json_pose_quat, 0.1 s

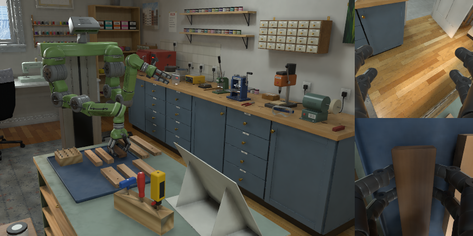R 565 9 34, 1 0 -100, -1 -100 0, 42, tips 19 -28 145, 18 30 146, -18 30 146, -18 -28 145. L 469 396 414, 56 69 -45, 81 -58 12, 111, tips 18 64 147, 18 -63 147, -18 -63 147, -18 64 147. Base. Camera 2185 -688 747, -80 54 -28, 56 83 2
{"right": {"position": [0.565, 0.009, 0.034], "rotation": [0.000, 1.000, -0.005, 0.003], "gripper": 0.042, "thumb": [0.019, -0.028, 0.145], "index": [0.018, 0.030, 0.146], "middle": [-0.018, 0.030, 0.146], "ring": [-0.018, -0.028, 0.145]}, "left": {"position": [0.469, 0.396, 0.414], "rotation": [0.195, -0.743, -0.415, -0.488], "gripper": 0.111, "thumb": [0.018, 0.064, 0.147], "index": [0.018, -0.063, 0.147], "middle": [-0.018, -0.063, 0.147], "ring": [-0.018, 0.064, 0.147]}, "base": [0.000, 0.000, 0.000]}

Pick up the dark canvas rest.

{"right": {"position": [0.564, 0.011, 0.063], "rotation": [-0.012, 1.000, -0.027, -0.001], "gripper": 0.028, "thumb": [0.018, 0.020, 0.116], "index": [0.018, -0.032, 0.098], "middle": [-0.018, -0.032, 0.097], "ring": [-0.018, 0.032, 0.100]}, "left": {"gripper": 0.096, "thumb": [0.018, 0.058, 0.147], "index": [0.018, -0.052, 0.147], "middle": [-0.018, -0.052, 0.147], "ring": [-0.018, 0.052, 0.147]}}
